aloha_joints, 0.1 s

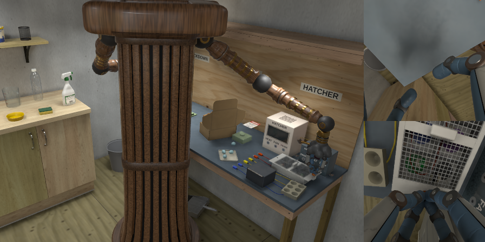R joints 82 54 84 59 -55 -77 -58, -209 -871 920, 0 0 -100, 8 -100 0, 4, tips 0 -10 180, 12 1 180, 0 13 180, -13 1 180. L joints 27 52 -78 78 51 -92 94, 729 88 1019, 0 -1 -100, -67 -74 1, 46, tips 0 32 163, 144 0 159, 0 -33 163, -146 0 157. Torso joints 602. Base. Camera -1605 -21 1858, 91 -7 -42, -6 -100 3
[0.476, 0.915, -1.364, 1.369, 0.894, -1.603, 1.647, 0.23, 0.000, 0.032, 0.163, 0.144, 0.000, 0.159, 0.000, -0.033, 0.163, -0.146, 0.000, 0.157, 1.439, 0.938, 1.458, 1.034, -0.962, -1.348, -1.018, 0.02, 0.000, -0.010, 0.180, 0.012, 0.001, 0.180, 0.000, 0.013, 0.180, -0.013, 0.001, 0.180, 0.602, 0.000, 0.000, 0.000]

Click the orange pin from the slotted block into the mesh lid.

[0.476, 0.915, -1.364, 1.370, 0.894, -1.603, 1.648, 0.23, 0.000, 0.033, 0.163, 0.147, 0.000, 0.156, 0.000, -0.033, 0.163, -0.146, 0.000, 0.158, 1.442, 0.936, 1.458, 1.026, -0.962, -1.343, -1.015, 0.00, 0.000, -0.003, 0.176, 0.003, 0.000, 0.174, 0.000, 0.003, 0.174, -0.002, 0.000, 0.175, 0.602, 0.000, 0.000, 0.000]
